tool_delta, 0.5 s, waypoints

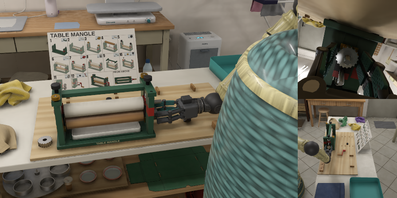R 50 623 1009, -97 7 -23, 23 0 -97, 58. Base. Camera 706, 1 49 87, 100 -2 0

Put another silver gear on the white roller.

R459498473500509501500 B500500500
